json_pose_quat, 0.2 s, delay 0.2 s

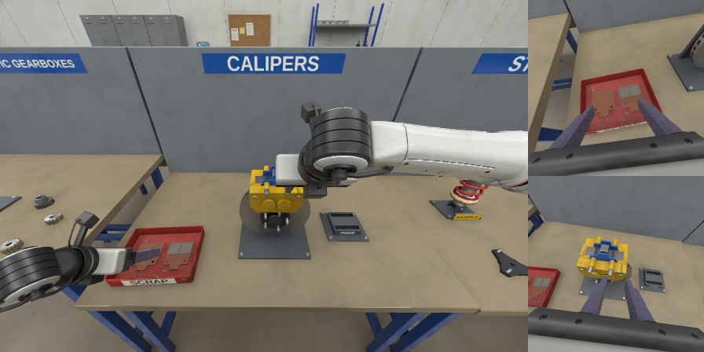R 523 -100 1085, 65 -2 -76, -3 -100 0, 39. L 496 349 885, 64 -3 -77, -4 -100 0, 98. Base. Camera 158 -3 1376, 82 -3 -57, -3 -100 0
{"right": {"position": [0.523, -0.100, 1.085], "rotation": [0.005, 0.939, -0.017, 0.344], "gripper": 0.039}, "left": {"position": [0.496, 0.349, 0.885], "rotation": [0.007, 0.939, -0.021, 0.342], "gripper": 0.098}, "base": [0.000, 0.000, 0.000]}

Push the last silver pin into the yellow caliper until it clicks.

{"right": {"position": [0.491, -0.120, 1.113], "rotation": [0.006, 0.939, -0.017, 0.342]}, "left": {"rotation": [0.007, 0.939, -0.020, 0.342]}}
